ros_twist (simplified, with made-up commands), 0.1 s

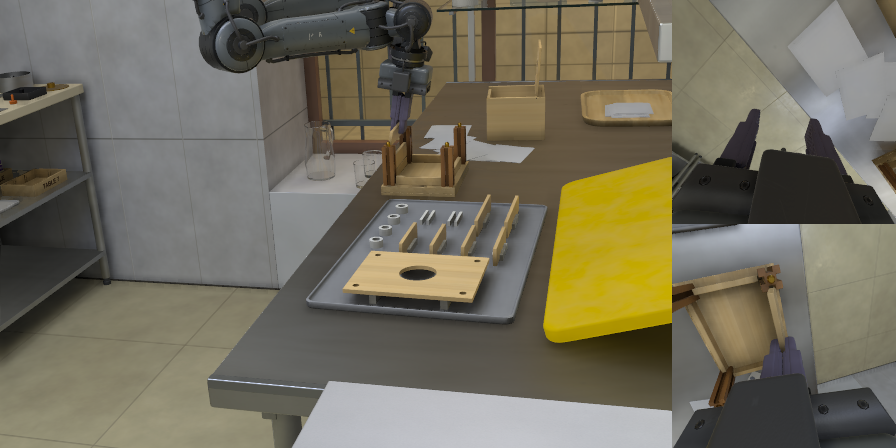R 390 -109 115, -17 5 -98, -94 30 18, 5. L 436 289 142, 0 0 -100, 38 -92 0, 56. Base. Camera 264 -1773 523, -1 94 -34, 100 -2 -7

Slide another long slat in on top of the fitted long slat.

right_twist: {linear: {x: -0.014, y: 0.003, z: -0.021}, angular: {x: -0.16, y: -0.58, z: 0.00}}
right_gripper: {position: 0.000}
left_twist: {linear: {x: 0.000, y: 0.000, z: 0.000}, angular: {x: 0.00, y: 0.00, z: 0.00}}
left_gripper: {position: 0.056}
cmd_vel: {linear: {x: 0.000, y: 0.000}, angular: {z: 0.00}}
